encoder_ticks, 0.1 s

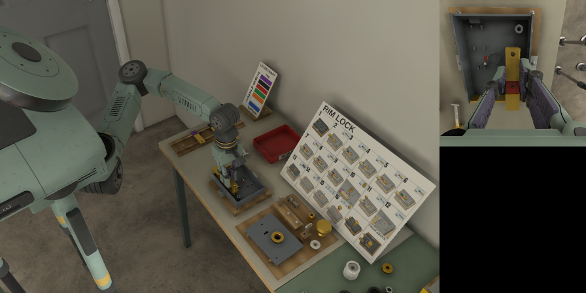R joints -45 102 80 125 72 85 15, 584 -157 69, -2 -12 -99, -99 11 1, 21. Torso joints 547. Base. Camera 21 -814 1106, 43 55 -72, 77 -63 -1
1539,3211,2960,3467,2871,3011,2219,21,547,0,0,2048

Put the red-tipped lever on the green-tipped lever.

1540,3211,2960,3466,2872,3011,2219,12,547,0,0,2048
